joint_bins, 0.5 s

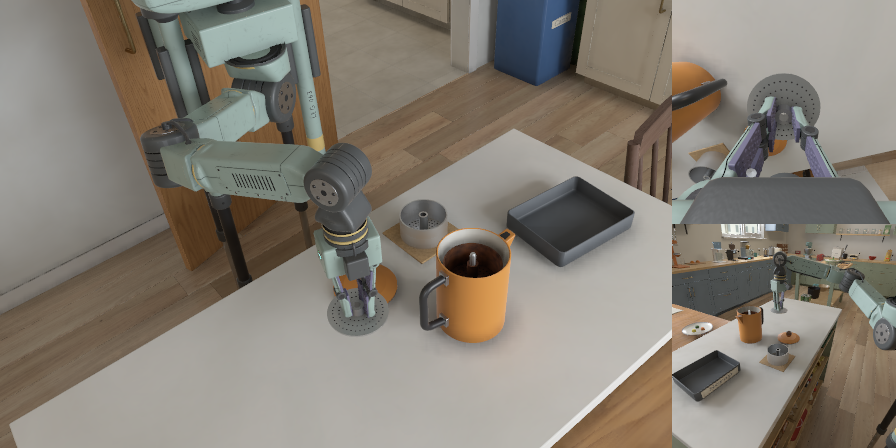R joints 48 104 -81 79 -78 101 -138, 796 -69 132, 0 0 -100, -14 -99 0, 19. Torso joints 607. Base. Camera 1391 -292 854, -71 25 -66, 42 90 -12

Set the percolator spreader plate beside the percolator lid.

134 104 108 146 108 103 133 0 128 128 128 128
